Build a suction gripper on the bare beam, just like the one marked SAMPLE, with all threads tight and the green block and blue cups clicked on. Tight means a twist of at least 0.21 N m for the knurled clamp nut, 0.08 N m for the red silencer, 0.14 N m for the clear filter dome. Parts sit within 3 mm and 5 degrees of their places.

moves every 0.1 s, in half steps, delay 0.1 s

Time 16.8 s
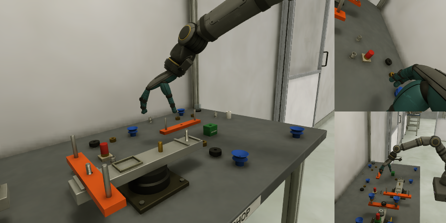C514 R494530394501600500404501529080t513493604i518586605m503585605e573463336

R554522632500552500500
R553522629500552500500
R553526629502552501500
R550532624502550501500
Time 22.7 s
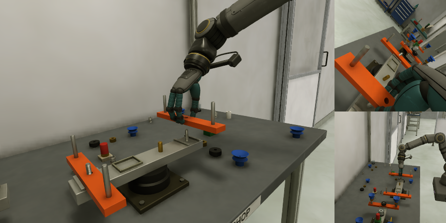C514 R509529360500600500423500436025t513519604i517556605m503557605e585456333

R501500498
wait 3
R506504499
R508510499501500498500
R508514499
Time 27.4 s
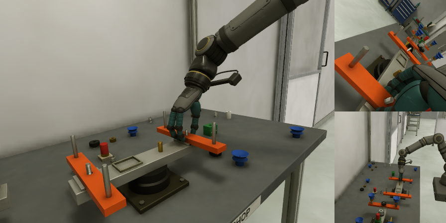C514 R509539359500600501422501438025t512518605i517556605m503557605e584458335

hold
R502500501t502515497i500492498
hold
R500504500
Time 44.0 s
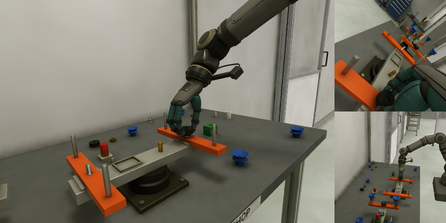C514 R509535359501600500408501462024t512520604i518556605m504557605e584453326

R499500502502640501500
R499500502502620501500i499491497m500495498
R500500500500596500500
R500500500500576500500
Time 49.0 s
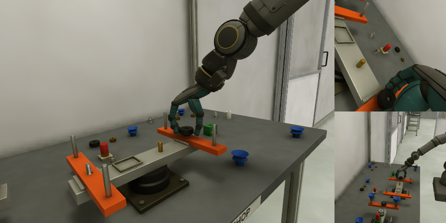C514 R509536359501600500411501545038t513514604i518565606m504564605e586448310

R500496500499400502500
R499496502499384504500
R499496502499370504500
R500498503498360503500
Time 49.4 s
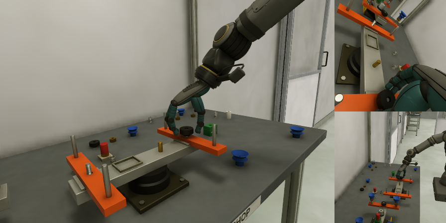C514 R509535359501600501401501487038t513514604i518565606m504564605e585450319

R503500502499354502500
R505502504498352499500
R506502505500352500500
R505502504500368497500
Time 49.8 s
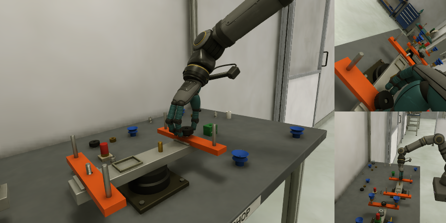C514 R509535359499600500442500419038t513514604i518565606m504564605e577460335

R505502504500394497500
R503502502500430497500
hold
R502500501500484500500
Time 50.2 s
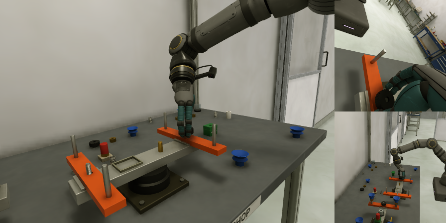C514 R509535360500600500487500401038t513514604i518565606m504564605e570468341

hold
hold
hold
Rt500503500i500496500m500497500
Rt500505500i500494500m500495500
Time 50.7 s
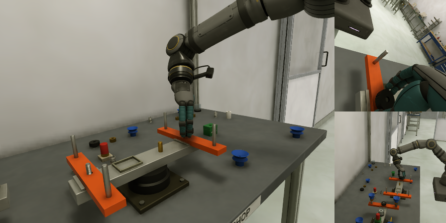C514 R509535360500600500489500401037t513514604i518564606m504564605e570469341

R502500501500502500500i500494500
Rt500504500i500494500m499495500
Rt500504500m499495500
Ri500499500
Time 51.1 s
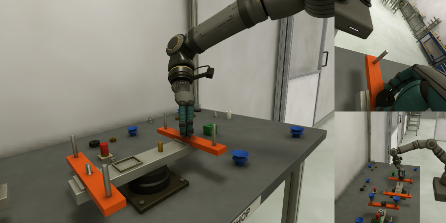C514 R509535360500600500489500401027t513519604i518558606m503558605e570469341

R500498500500504500500i500496499m500500499
R500498500500514500500t500508498i500492498m501498499
R500500500500552500500t501511498i500491498m501497499
R500500500500592500500
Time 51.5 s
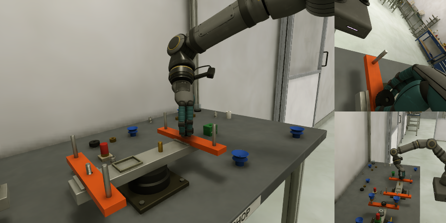C514 R509535359500600500481500402025t513520604i518557605m504558605e571467340

R498498499500626500500t501512498i499491498m500495499
R498498499500640500500t501512497
R500498500500644500500t501514496i499490497
R500500500500644500500t502516496i499490497
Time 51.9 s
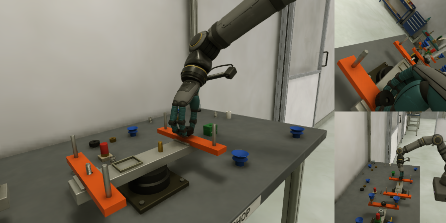C514 R509535359500600500420500440024t512519604i518556605m504557605e581456330

R499500502500644500500t502517496
R499500502500640500500i499490497m500495498
R500500503500620500500
R502500501502596501500t503516496i499489497
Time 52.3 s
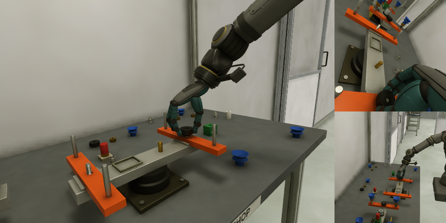C514 R509536359501600500401501513023t512521604i518556605m503557605e586449315

R502500501502578501500t503514496i499489497
R500500500500570500500
R500500500500566500500t502513497
R500500500500564500500e487498474
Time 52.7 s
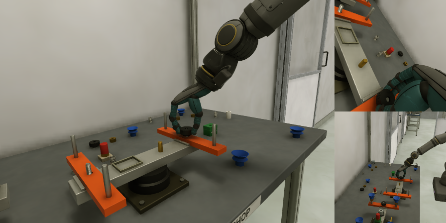C514 R509536359500600499416500553023t513521604i518557606m503558605e587448309

R500500500501564498500t502513496
R500500500501564498500
R500500503502578497500
R499500504502600497500
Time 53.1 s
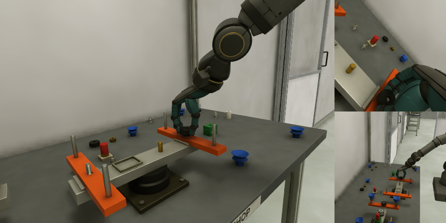C514 R509536359499600498440501580023t512522604i518557606m503558605e584448306

R499500504502624497500t503513497i499487496m500492498
R499498504502638497500
R500498503502644497500t502514496
R500500503502644497500m501494498
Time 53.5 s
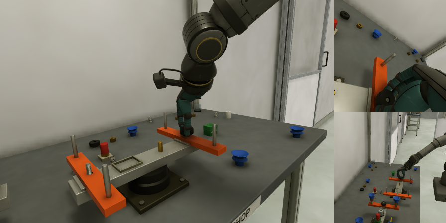C514 R508536360499600499507502600023t514521604i517556605m503557605e573451305

R502500501502644497500
R502500501501644496500
R502500501500644497500
R502500501500644497500
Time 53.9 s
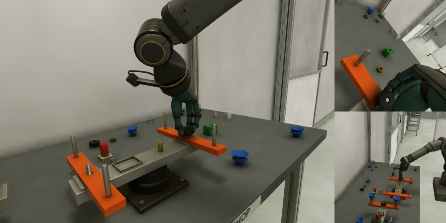C514 R509536360499600500577501563023t514520604i517556605m503557605e556461308

R500500500500632497500
R500500500500608497500
R500498500498576499500
hold
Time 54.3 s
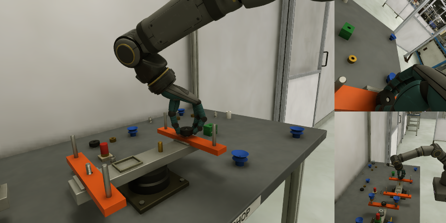C514 R509536360500600500600500503023t513521604i517556605m503557605e547472315

hold
R500498500500504500500t500515496i500488497
hold
hold
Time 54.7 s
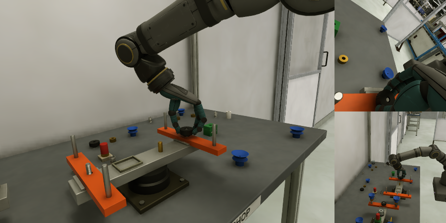C514 R509536360500600500600500495023t513521604i518556606m503557605e547473316

Rt500512497i499491497m500495498
Rt500505499i499496499m500498499
Rt500499500i500501500m500501500
R500500500500492500500t500499500i500501500m500501500
R500500500500454500500t500498500i500501500m500502500
R499500502500410500500t500498500i500502500m500502500
R497498500500374500500t500495500i500506500m500505500
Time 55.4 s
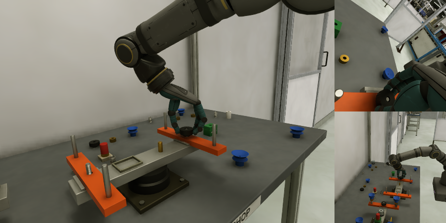C514 R509536360500600500600500507028t513519604i518559606m503559605e548470313

R498498499500358500500t500495500i500506500m500505500
R500498500500354500500t499497500
R501498498500352500500
R501498498500352500500
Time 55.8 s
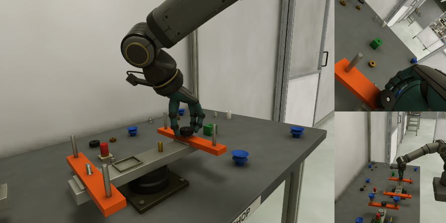C514 R508536360500600499567501574038t513514604i518565606m503564605e560458306

R500498497500352500500
R500500497502352501500
R501500498502356501500
R502498497502376501500
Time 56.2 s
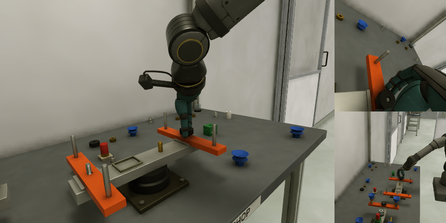C514 R508536360501600500491500600038t512514604i518565606m503565605e577450305

R504498498499398502500
R503498500499416502500
R503500502499424502500
R502498504500428500500
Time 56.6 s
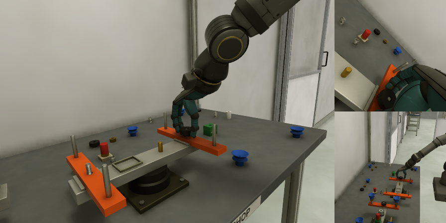C514 R509536359501600499437501578038t512514604i518565606m503565605e585448306

R502498504502432501500
R500498503502434501500e510502526
R500498503502434501500
R500498503500420500500
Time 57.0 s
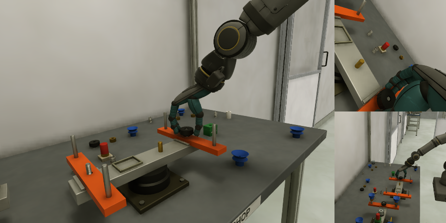C514 R509536359501600500413501549038t512514604i518565606m503565605e586448309

R500498503499396502500e497514562
R499498502498374503500
R500496503498360503500
R500496503498354503500
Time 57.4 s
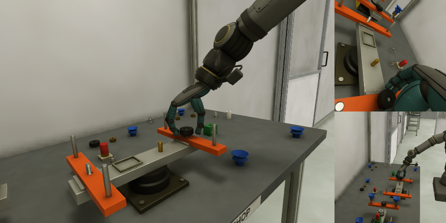C514 R509536359501600500400501494038t512514604i518565606m503565605e585451320

R503498502499352502500
R505502504500352500500
R506502505500352500500
R506502505498366499500
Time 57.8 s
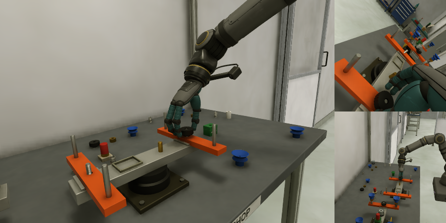C514 R509535359499600501436500423038t512514604i518565606m503565605e578461336

R505502504500392497500
R505502504500426497500
R502502501501460498500
hold
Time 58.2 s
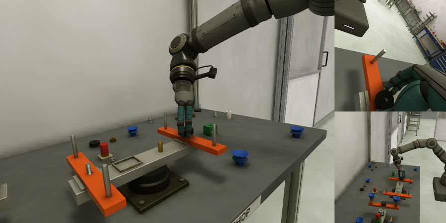C514 R509535360500600500490500401038t512514604i518565606m503565605e570469342

hold
hold
Rt500503500i500496499m500497500
Rt500505500i500494499m500495500
Rt500505500i500494500m500495500
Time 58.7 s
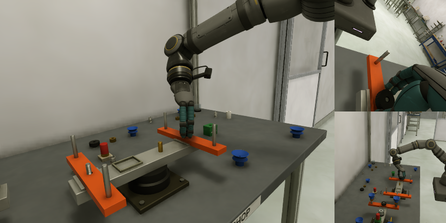C514 R509536360500600500494500400035t513515604i518563605m503563605e570470342

Rt500504500i500496500m500495500
Rt500504500i500496500m500495500
Rt500502500i500498500m500499500
R502500501500504500500t501507499i500496499m500499499
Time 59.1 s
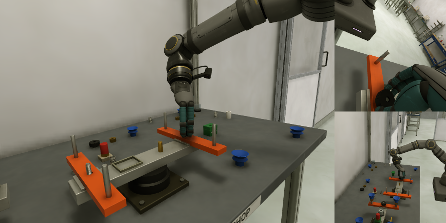C514 R509536360500600500494500400027t513519605i518558605m503558606e570470342

R502500501500514500500t501511497i499494498m500498498
R500500500500552500500
R500498497500592500500t501512497i499492498m500495499
R500498497500626500500t501511498
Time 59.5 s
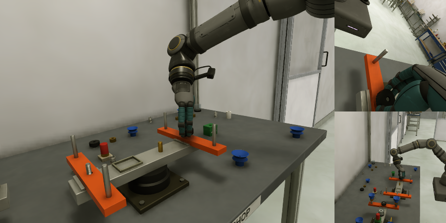C514 R509536360500600501472500404025t513521604i518558605m503558605e573466341

R500498497500640500500
R498498499500644500500t501514497i500492498
R500498500500644500500t501516496i500492498
R499498502499644502500t502517496i500491498m501496499
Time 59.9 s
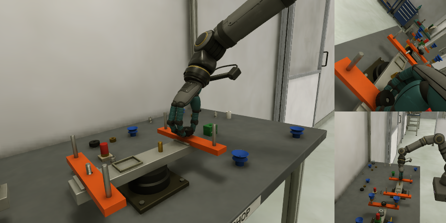C514 R509536359501600501412501452024t512520604i518556605m503557605e583454328

R499500502499640502500
R499500502500622500500m500495498
R500500500500600500500
R500500500500582500500
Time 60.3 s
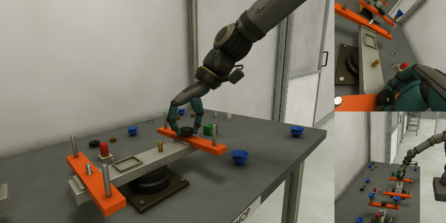C514 R509536359501600500402501522024t512521604i518557605m503558605e587449314

R500500500502574501500
R500500500501570498500e492496465
R497500500501566498500
R497500500500566500500
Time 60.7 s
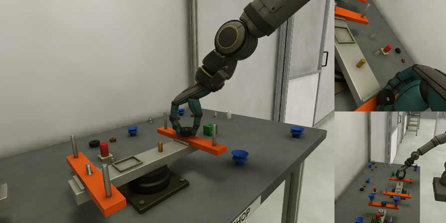C514 R509536359500600499419501558023t512522604i518557605m503558605e586448308

R499500502501566498500
R499500502501580498500e471504482
R499500504502600497500
R499500504504620498500
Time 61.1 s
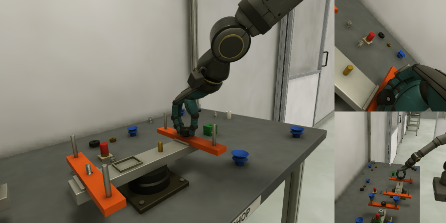C514 R509536359500600498450502587023t512522604i518558605m503559605e583448306

R499500504505634497500t504513496i499489497m501492498
R501500506504640498500
R500498503502644497500
R500500503502644497500
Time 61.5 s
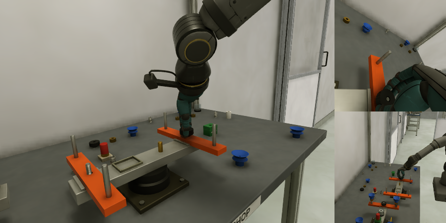C514 R509536360499600499524501597024t513521604i518557605m503557605e569453304

R500500503501644496500t501516495i499491497m500495498
R502500501500644497500
R502500501500644497500
R502500501500630497500
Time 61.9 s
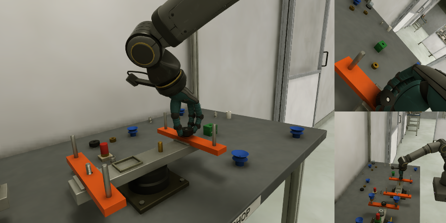C514 R509536360499600500587501549023t513521604i518557605m503557605e553464308

R502498501500606497500
R501498498498572499500
R501498498498540499500
hold
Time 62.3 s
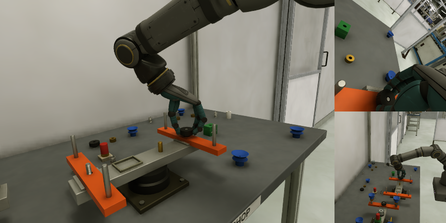C514 R509536360499600500600501502023t513521604i518557605m503558605e546473314

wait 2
Rt501511498i499492499m500495499
Rt500504500i500497500m500498500
Rt500499500i500501500m500501500
R500500500500492500500t500499500
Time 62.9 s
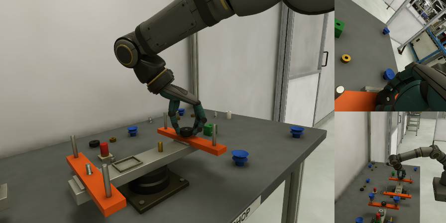C514 R509536360500600500600500500025t513520604i518558606m503558605e546473314

R500500500500454500500t500498499i500502499m500502499
R500500500500410500500t500498500i500502500m500503500
R500498500500376500500t500495500i500505500m500505500
R500498500500360500500
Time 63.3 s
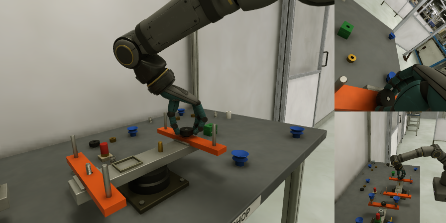C514 R509536360500600500596500528030t513518604i518560605m503561605e550467309

R500498500500354500500
R500498500500354500500
R500498497500354500500i499500500
R500498497502354501500
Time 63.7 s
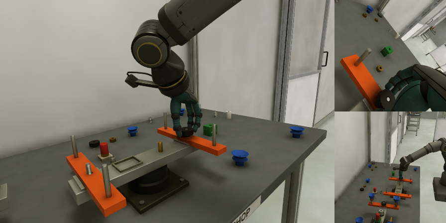C514 R509536360500600499547500588037t513515604i518564605m503564605e565455304

R501500496502354501500
R502500497500358500500
R502500497500376500500
R503498500499400502500
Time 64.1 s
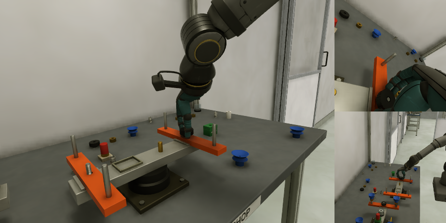C514 R508536359501600500469501595037t513514604i517564605m503564605e580449305

R502498501499418502500
R502498504499426502500
R500498503502430501500
R502498504502432501500
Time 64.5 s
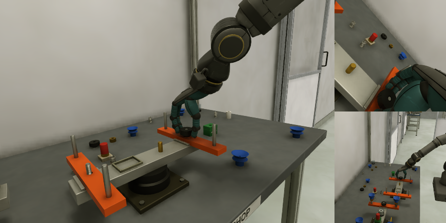C514 R509536359501600499428501570037t513514604i517564605m503564605e585448307

R502498504502434501500e512502527
R500498503499432502500
R502498501499416502500
R500496500499392502500e498514567
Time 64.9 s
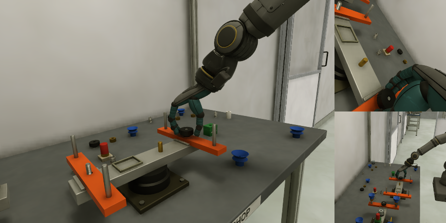C514 R509536359501600500408501539037t513514604i517564605m503564605e586448311

R499496502499370502500
R500496503498358503500
R502498504498354503500
R505500504499354502500
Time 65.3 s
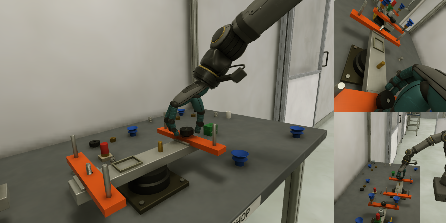C514 R509536359501600501404501471037t513514604i517564605m503564605e584453326

R505502504499354502500
R505502504500356500500
R503502505498370499500t499500500
R503502505500396497500
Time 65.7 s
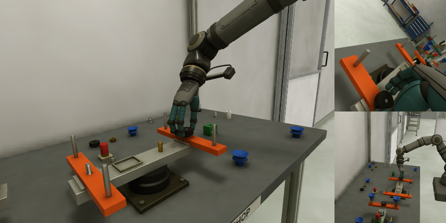C514 R509535359499600500455500410037t513514604i517564605m503564605e575464340

R503502502500430497500
R503502502501462498500
hold
hold
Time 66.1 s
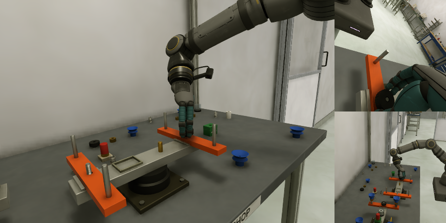C514 R509536360500600500493500400037t512514604i517564605m503564605e570470343

hold
hold
Rt500505500i500495500m500495500
hold
Rm500495500
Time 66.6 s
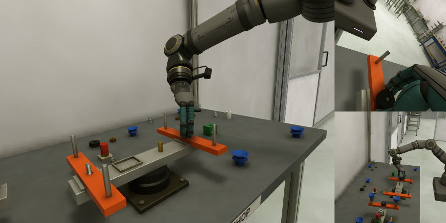C514 R509536360500600500494500400033t512516604i517562605m503562605e570470343

Rt500504500i500496500m500495500
Ri500496500
R500500500500502500500t500499500i501500500m501500500
R500500500500506500500t501505499i500497499m500499499
R502500501500516500500t501512497i500493498m500497498
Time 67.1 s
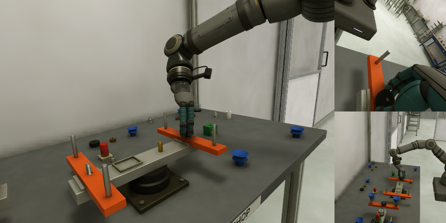C514 R509536360500600500494500400028t513518604i518559605m503558605e570470343

R500498500500552500500t501516496i499490497m500495498
R501498498500592500500
R500498497500624500500t502515496i499490498m500494499
R500498497500640500500
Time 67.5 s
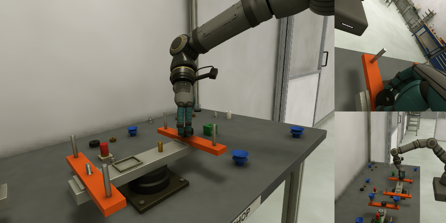C514 R509536359500600501464500407025t512520604i518558605m503558605e576463339

R498498499500644500500i500491498
R498498499500644500500m501496499
R500500500500644500500
R500500500500640500500
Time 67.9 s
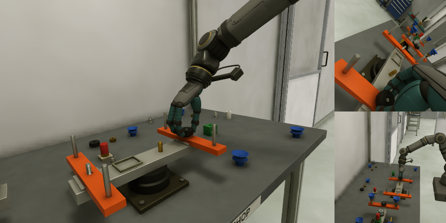C514 R509536359501600500408501461024t513520604i518557605m503557605e585452324

R500500500500622500500
R502500501500600500500
R500500500500582500500
R500500500500574500500
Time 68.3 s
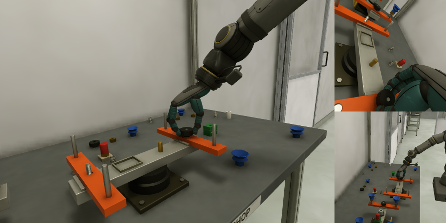C514 R509536359501600500404501528024t512521604i518558605m504558605e587448312

R500500500500570500500m500494498e491496463
R498500499500566500500
R498500499500566500500
R499500502501568498500
